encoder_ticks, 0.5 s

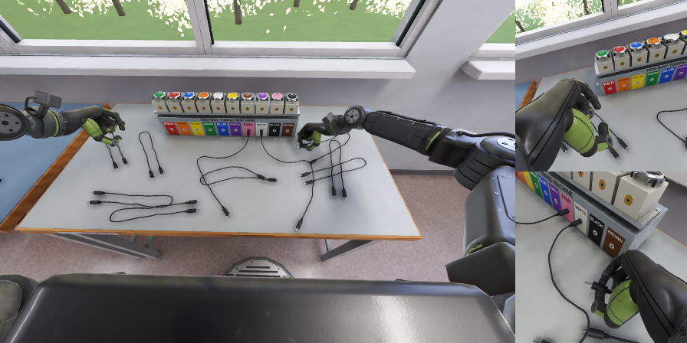R joints 80 44 -99 75 113 -38 0, 568 -167 43, -24 35 -90, 90 43 -7, 2, tips 18 34 106, 19 56 109, 7 46 62, -10 43 55, -22 42 51. L joints 72 93 -74 107 94 -41 30, 467 414 192, 14 -40 -90, -98 -18 -8, 13, tips 17 -27 106, 18 -67 108, 6 -44 74, -10 -41 66, -21 -39 60. Torso joints 451. Base. Head 1 56. Camera 94 3 558, 56 1 -83, 2 -100 0
2954,2546,920,2899,3335,1616,2045,2,18,34,106,19,56,109,7,46,62,-10,43,55,-22,42,51,2868,3107,1211,3262,3117,1584,2391,13,17,-27,106,18,-67,108,6,-44,74,-10,-41,66,-21,-39,60,451,0,0,2048,2062,2680

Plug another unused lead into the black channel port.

3080,2516,747,3009,3051,1696,2643,0,19,38,104,20,48,104,7,46,62,-10,43,55,-21,41,52,2868,3107,1211,3262,3117,1583,2391,13,17,-27,106,18,-67,108,6,-44,74,-10,-41,65,-21,-39,60,450,0,0,2048,2062,2680
